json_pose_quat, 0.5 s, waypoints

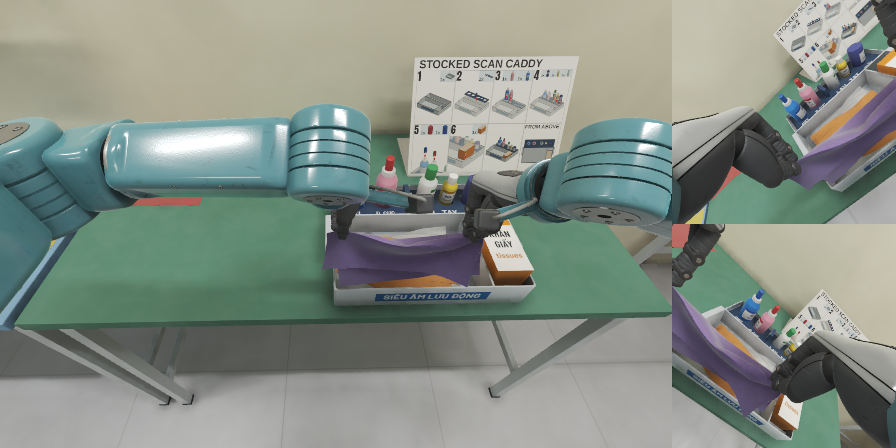R 429 -205 224, 0 0 -100, 100 0 0, 0, tips 15 41 123, 22 49 125, 4 52 123. L 444 -9 226, 0 0 -100, -100 0 0, 0, tips 16 -28 124, 20 -41 122, 6 -42 123. Base. Head 0 49. Camera 134 0 577, 66 0 -75, 0 -100 0
{"right": {"position": [0.429, -0.205, 0.224], "rotation": [0.001, 0.706, 0.708, 0.000], "gripper": 0.000, "thumb": [0.015, 0.041, 0.123], "index": [0.022, 0.049, 0.125], "middle": [0.004, 0.052, 0.123]}, "left": {"position": [0.444, -0.009, 0.226], "rotation": [0.001, 0.709, -0.705, -0.002], "gripper": 0.000, "thumb": [0.016, -0.028, 0.124], "index": [0.020, -0.041, 0.122], "middle": [0.006, -0.042, 0.123]}, "base": [0.000, 0.000, 0.000], "head": [-0.001, 0.851]}

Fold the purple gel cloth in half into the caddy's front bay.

{"right": {"position": [0.444, -0.220, 0.203], "rotation": [0.001, 0.707, 0.707, 0.000], "thumb": [0.020, 0.070, 0.108], "index": [0.018, 0.027, 0.113], "middle": [0.005, 0.045, 0.119]}, "left": {"position": [0.464, -0.019, 0.201], "rotation": [0.001, 0.709, -0.705, -0.001], "thumb": [0.019, -0.059, 0.111], "index": [0.018, -0.026, 0.113], "middle": [0.005, -0.036, 0.119]}, "head": [-0.003, 0.851]}
